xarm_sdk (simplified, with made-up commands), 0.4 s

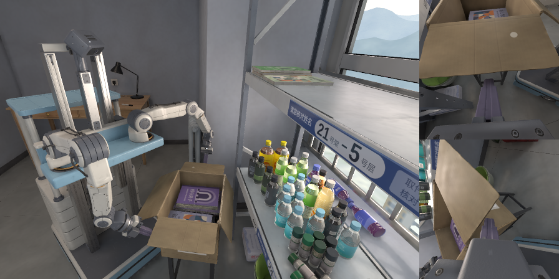R 649 -33 677, 31 63 -72, -32 -64 -70, 0. L 436 543 661, 38 -59 -72, -84 -55 0, 0. Camera 1242 -384 1458, -58 69 -43, 76 65 2
right.set_servo_cartesian([648.9, -33.3, 677.1, -135.8, 0.0, -26.3])
right.set_gripper_position(0)
left.set_servo_cartesian([436.1, 543.1, 661.4, 179.7, -44.3, -56.7])
left.set_gripper_position(0)

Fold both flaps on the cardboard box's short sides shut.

right.set_servo_cartesian([652.2, -34.3, 721.5, -135.8, 0.0, -26.3])
left.set_servo_cartesian([447.7, 526.0, 695.5, 179.8, -44.1, -56.7])
left.set_gripper_position(3)
